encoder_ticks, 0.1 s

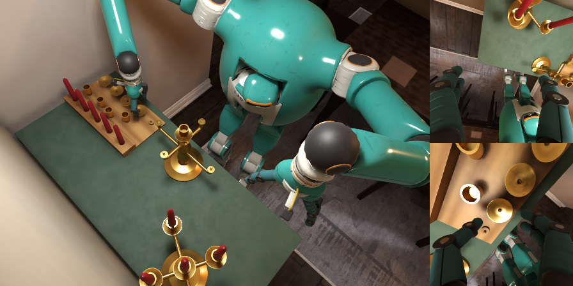R joints 101 101 -124 130 -103 51 24, 289 -388 67, -3 -1 -100, -89 -45 3, 65, tips 0 -42 145, 12 41 147, -12 41 147. L joints 114 63 -61 84 -73 114 -37, 489 208 442, 0 0 -100, 0 -100 0, 126, tips 0 75 145, 12 -74 147, -12 -74 147. Torso joints 457. Base. Camera 746 138 1014, -44 -17 -88, -52 85 10
3201,3195,634,3533,872,2626,2319,65,0,-42,145,12,41,147,-12,41,147,3349,2763,1357,3004,1219,3348,1623,126,0,75,145,12,-74,147,-12,-74,147,457,0,0,2048

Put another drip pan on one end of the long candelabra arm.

3177,3160,632,3504,857,2601,2328,65,0,-42,145,12,41,146,-12,41,146,3349,2763,1357,3003,1218,3348,1623,126,0,75,145,12,-74,147,-12,-74,147,457,0,0,2048
